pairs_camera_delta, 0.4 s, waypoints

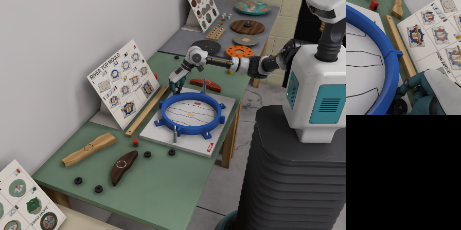R 23 -119 1646, 1 79 61, -92 24 -30, 3, tips 1 34 125, 29 59 126, 6 45 70, -10 42 62, -21 41 56. Base. Camera 970, -1 -79 -61

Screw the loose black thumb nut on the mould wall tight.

position x=+0 y=+1 z=+0 grip=-3 thumb thumb_x=+14 thumb_y=+7 thumb_z=-3 index index_x=-9 index_y=-8 index_z=-4 middle middle_x=+0 middle_y=+0 middle_z=-1 ring ring_x=+0 ring_y=+0 ring_z=+0 little little_x=+0 little_y=+0 little_z=+0 | base forward=+0 left=+0 turn_left=+0.0
